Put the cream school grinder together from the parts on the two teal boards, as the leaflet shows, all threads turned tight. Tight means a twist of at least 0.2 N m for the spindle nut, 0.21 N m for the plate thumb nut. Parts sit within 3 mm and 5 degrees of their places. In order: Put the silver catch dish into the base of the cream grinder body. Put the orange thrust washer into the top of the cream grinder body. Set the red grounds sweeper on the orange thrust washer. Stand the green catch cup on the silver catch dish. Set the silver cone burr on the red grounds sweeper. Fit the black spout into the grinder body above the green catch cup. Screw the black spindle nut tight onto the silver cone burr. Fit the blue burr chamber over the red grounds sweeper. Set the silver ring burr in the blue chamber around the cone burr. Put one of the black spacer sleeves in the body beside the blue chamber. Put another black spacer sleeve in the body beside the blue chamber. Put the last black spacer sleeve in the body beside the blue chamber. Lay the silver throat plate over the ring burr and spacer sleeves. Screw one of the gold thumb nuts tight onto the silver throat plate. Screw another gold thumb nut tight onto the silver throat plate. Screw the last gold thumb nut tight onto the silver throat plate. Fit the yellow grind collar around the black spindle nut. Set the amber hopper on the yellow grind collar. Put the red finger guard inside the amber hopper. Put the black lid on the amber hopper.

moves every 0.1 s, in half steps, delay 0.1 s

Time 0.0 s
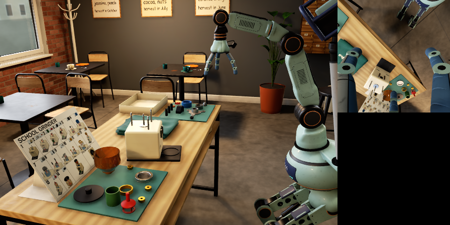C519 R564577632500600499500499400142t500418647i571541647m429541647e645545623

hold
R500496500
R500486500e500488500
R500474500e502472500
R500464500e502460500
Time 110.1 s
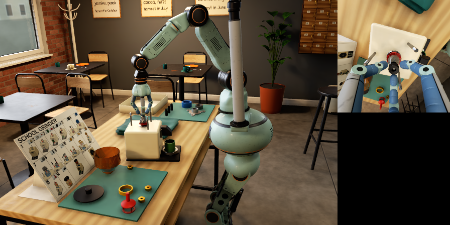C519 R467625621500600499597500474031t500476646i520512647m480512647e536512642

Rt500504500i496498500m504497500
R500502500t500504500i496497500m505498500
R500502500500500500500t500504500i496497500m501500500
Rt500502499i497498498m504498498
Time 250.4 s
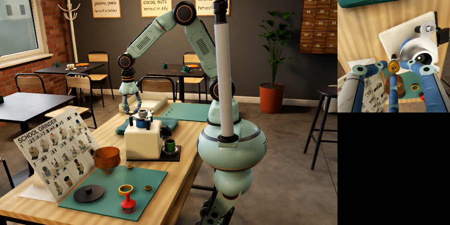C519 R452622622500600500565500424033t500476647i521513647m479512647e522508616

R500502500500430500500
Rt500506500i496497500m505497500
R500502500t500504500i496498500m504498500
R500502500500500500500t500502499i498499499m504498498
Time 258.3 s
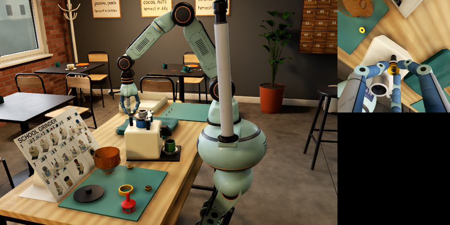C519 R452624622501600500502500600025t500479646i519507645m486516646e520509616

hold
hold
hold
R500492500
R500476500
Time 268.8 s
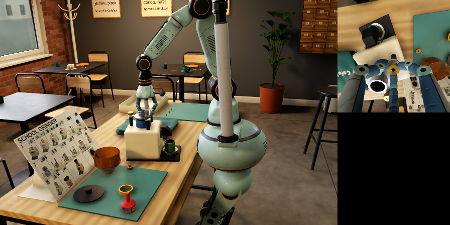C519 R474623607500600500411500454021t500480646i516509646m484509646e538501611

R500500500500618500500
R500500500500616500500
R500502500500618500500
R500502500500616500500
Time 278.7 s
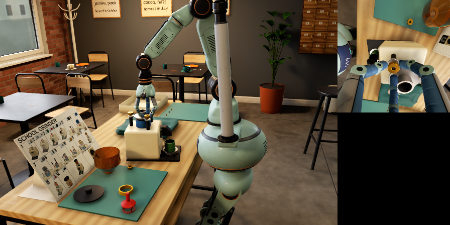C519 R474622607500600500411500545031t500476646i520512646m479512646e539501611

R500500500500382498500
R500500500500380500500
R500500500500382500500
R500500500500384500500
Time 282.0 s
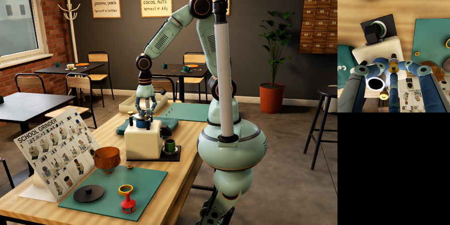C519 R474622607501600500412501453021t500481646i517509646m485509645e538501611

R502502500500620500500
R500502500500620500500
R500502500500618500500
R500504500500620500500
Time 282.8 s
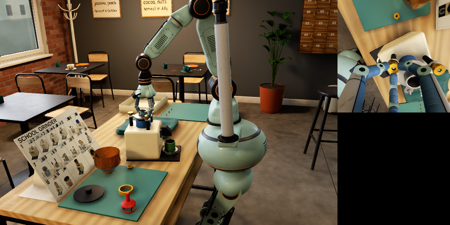C519 R474622607501600500474501596020t500481646i516509645m485509645e538501611

R500504498500618500500
R500502500500618500500
R500502500500618500500
R500504500500620500500
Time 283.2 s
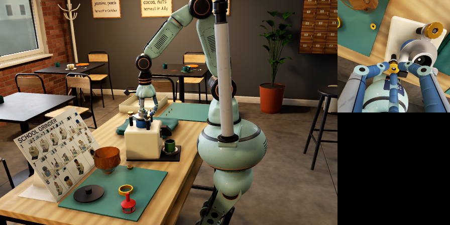C519 R474622607501600499548500588020t500481646i515509645m484509645e538501611

R500504500500612500500t500503499i497497499m503498499
R500502500500570500500t500501500i499499500m501499500
R500502500502524500500t500499500i501501500m499501500
Rt500497500i502501500m498501500
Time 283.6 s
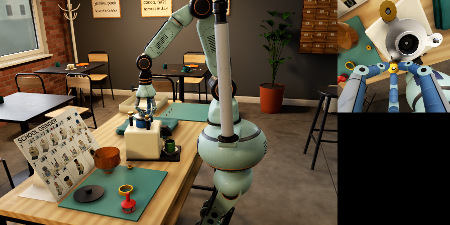C519 R474622607500600499595500531021t500481646i516510646m484509645e539501611

R498504500m498501500
Ri501501500
R500500500500492500500
R500496500500452500500
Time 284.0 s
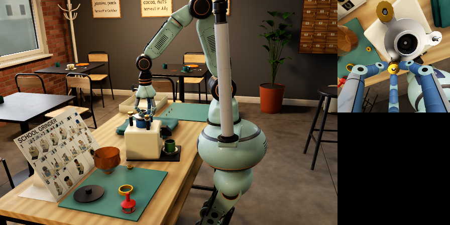C519 R474623607500600499595500531026t500478646i518511646m482510646e538501611

R500494500500408500500
R500496500500386500500m499500500
R500500500500382500500i501500500m499501500
R500500500500382500500t500499501i502501501m498501501
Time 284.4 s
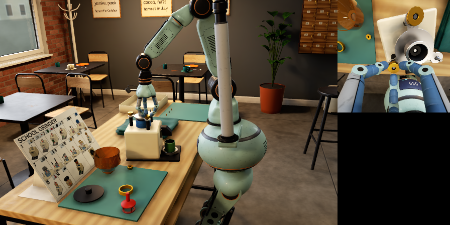C519 R474622607501600500554500584026t500478646i518511646m482510646e539501611

R500500500500382498500t500498501
R500500500500382498500i502501501m498501501
R500500500498384500500
R500500500498382500500
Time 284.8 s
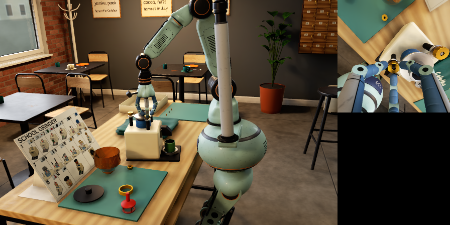C519 R474622607501600500479500598030t500477647i520512646m480511646e538501611

R500500500500382500500
R500500500500384500500
R500500500500384500500
R500500500500382500500
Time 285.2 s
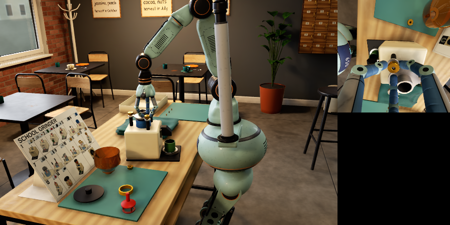C519 R474622607501600500411501545031t500476647i520512647m480512647e539501611

R500500500500382500500
R500502500500382500500
R500502500500382500500
R500500500500384500500
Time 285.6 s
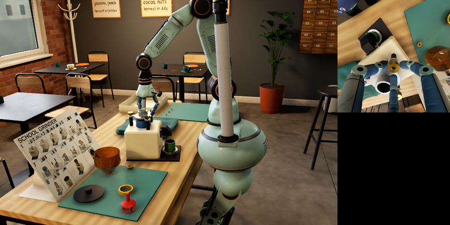C519 R474622607500600500414500448031t500476647i520512647m480512647e539501611

R500498500500384500500
R500500500500382500500
R500500500500382500500
R500500500500382500500
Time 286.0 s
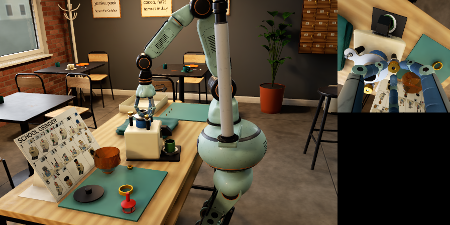C519 R474622607500600500486500401031t500476647i520512647m480512647e539501611

R500500500500382500500
R500500500500382500500
R500500500500382500500
R500500500500382500500
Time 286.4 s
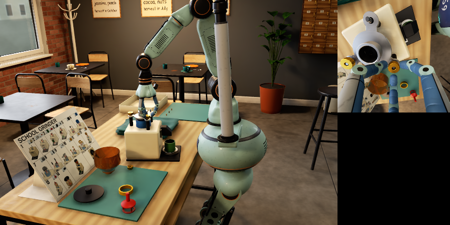C519 R474622607500600499560499420031t500476647i520512647m480512647e539501611

R500500500500392500500t500505500i496497500m504498500
R500502500500432500500
R500504500500474500500t500505500i496497500m504498500
Rt500504500i498499500m504498500
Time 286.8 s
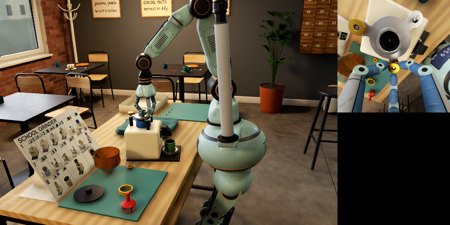C519 R474622607501600499598499482024t500480647i518510647m482510647e539501611

Rt500503499i495497498m504498498
Rt500505497i493496496m507496496
hold
R500502500500510500500m506497497
R500502500500550500500
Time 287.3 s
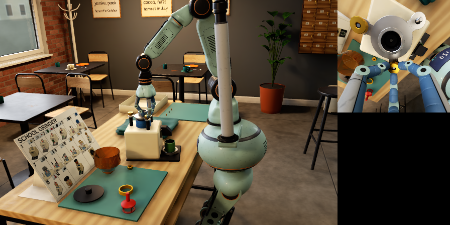C519 R474622607501600499598499483021t500482646i516510646m484509646e539501611

R500502500500594502500m505497498
R500502500500614502500m504497498
R500502500500618500500
R500502500500618500500
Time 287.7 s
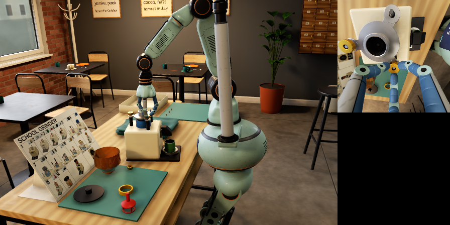C519 R474622607500600500565500424021t500482646i517509646m484509646e539501611

R500502500500620500500
R500502500500620500500
R500502500500620500500
R500502500500618500500
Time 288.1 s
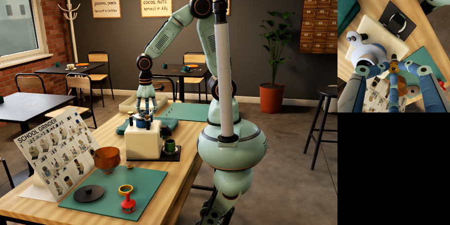C519 R474623607500600500481500402021t500482646i517509646m484509646e539501611

R500502500500618500500
R500502500500620500500
R500502500500618500500
R500502500498618500500
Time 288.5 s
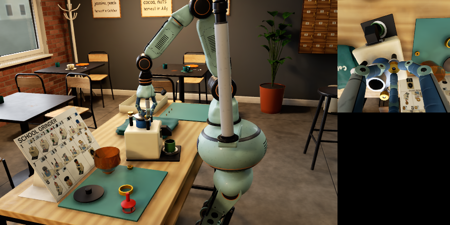C519 R474623607500600501417501444021t500482646i517509646m484509646e539501611

R500502500498620500500
R500502500500618500500
R498502500500618500500
R498502500500620500500
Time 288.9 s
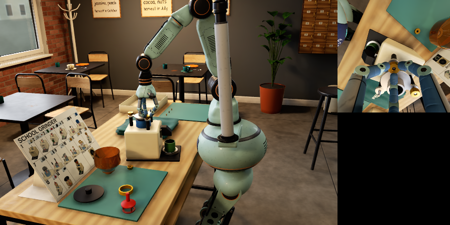C519 R474623607501600500404501529021t500482646i517509646m484509646e538501611

R500502500500618500500
R500502500500618500500
R500502500500620500500
R500502500500620500500
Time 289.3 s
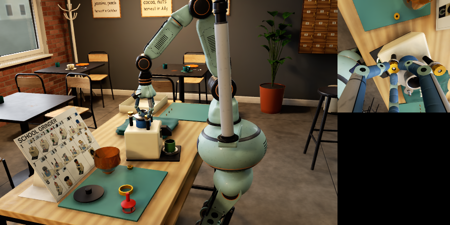C519 R474623607501600499473501596021t500482646i517509646m484509646e538501611

R500502500500618500500
R500502500500618500500
R500502500500618500500
R500502500500620500500i493498498m504496498
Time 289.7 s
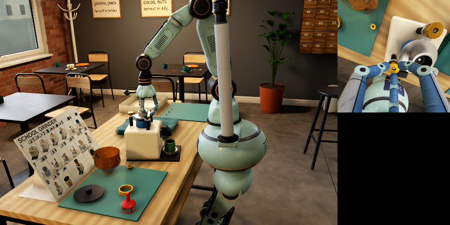C519 R474623607501600499558500582021t500482646i517509646m484509646e538501611

R500502500500612500500t500503499i495499499m503497499
R500502500500570500500t500501500i498499500m501499500
R500502500500526500500t500499500i501500500m499501500
Rt500497500i503501500m498502500
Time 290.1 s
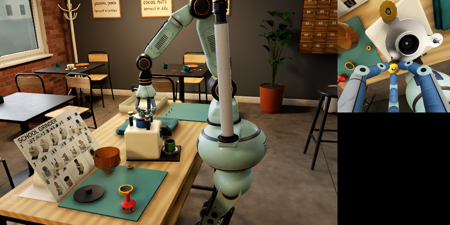C519 R474623607500600499595500532021t500481646i517509646m484509646e539501611

hold
Rm498501500
hold
Rt500499500m499501500
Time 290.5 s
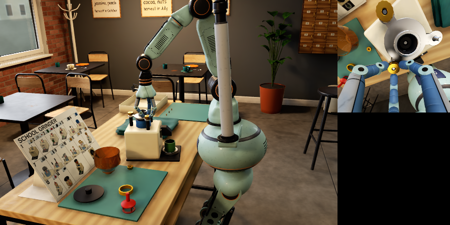C519 R474623607500600499595500530027t500479646i520510646m482511646e538501611

R500498500500492500500t500498500i501501500m498501500
R500496500500450500500
R500494500500406500500
R500496500500388500500
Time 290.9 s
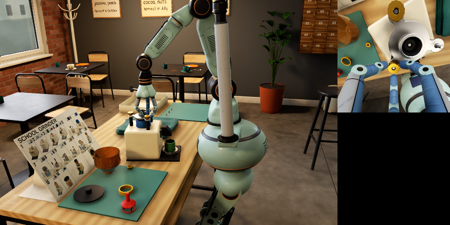C519 R474622607500600499584500554030t500477646i520511646m480512646e539501611

R500498500500382500500i500501500
R500500500500384500500
R500500500500384500500
R500500500500382500500
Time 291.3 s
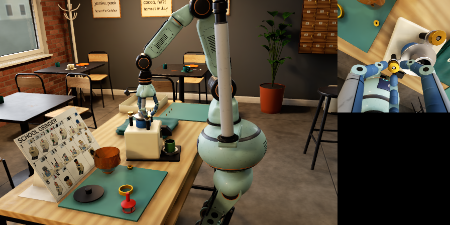C519 R474622607501600499501501600031t500477646i520512646m480512646e539501611

R500500500500382500500
R500502500500382500500
R500502500500382500500
R500500500500384500500
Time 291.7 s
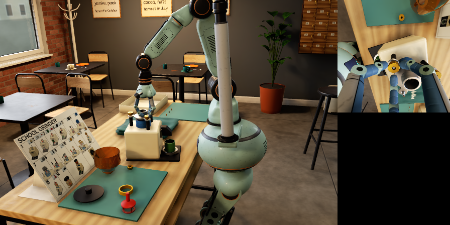C519 R474622607501600500423501564031t500477646i520512646m480512646e539501611

R500500500500382500500
R500500500500380500500
R500500500500380500500
R500500500500382500500
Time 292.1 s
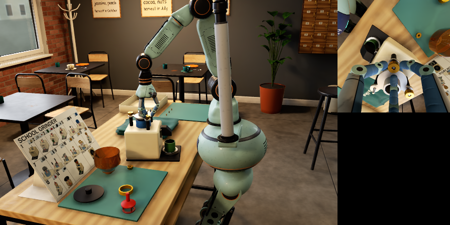C519 R474622607500600500400500491031t500477646i520512646m480512646e539501611

R500500500500382500500
R500500500500382500500
R500500500500382500500
R500500500500384500500
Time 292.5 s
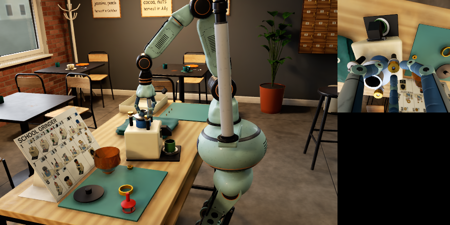C519 R474622607500600500454500411031t500477646i520512646m480512646e539501611

R500500500500382500500
R500500500500382500500
R500500500500382500500
R500500500500382502500
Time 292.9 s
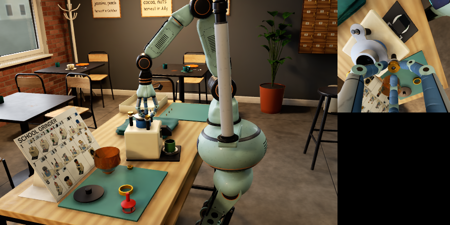C519 R474622607500600499541499409031t500477646i520512646m480512646e539501611

R500500500500384502500
R500500500500384500500
R500500500500392500500t500504500i496498500m503498500
R500502500500432500500
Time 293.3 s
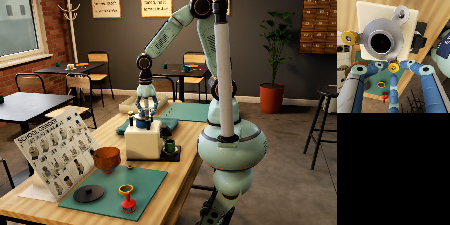C519 R474622607500600499596500472030t500477646i520512646m480512646e539501611

R500504500500476500500i496498500
Rt500504500i496497500m503498500
Ri501500500m503498500
Rt500498501i501500500m503498501
Rt500502499i496497498m503498499
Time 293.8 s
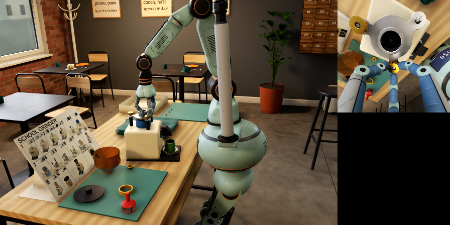C519 R474622607500600499598500482023t500481647i518510647m483510647e539501611

R500500500500508500500t500505498i491495497m506497497
R500500500500546500500
R500502500500588500500t500505498m505497497
R500502500500606500500
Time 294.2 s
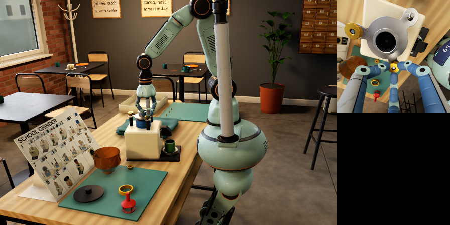C519 R474622607500600499591500459018t500483646i515508646m486509645e539501611

R500502500500608500500
R498504500500610500500
R498504500500612500500i494497497
R498504500500612500500m503497499
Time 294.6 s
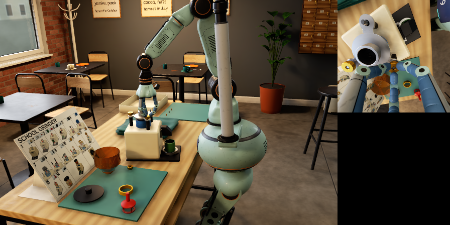C519 R474622607499600500523500403015t500485645i514507646m487509645e539501611

R498504500500610500500t500502499i494497497m504497498
R498504500500612498500t500503499i493497497m505496498
R498504500500610498500t500504499i492496496m506495497
R500504502500610500500t500504499i491496496m507495497
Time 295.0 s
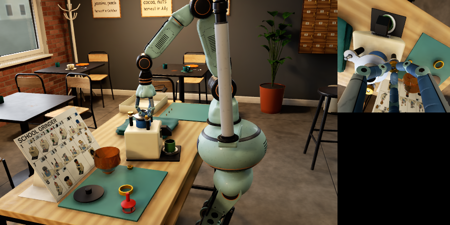C519 R474622606500600500443500418014t500486644i514506645m487509645e539501611

R500504502500610500500t500505498i490496495m508494496
R500506500500612500500t500506497i488495494m509493495
R500506500500612500500i487494493m510492494
R500506500500610500500t500507496m511492493
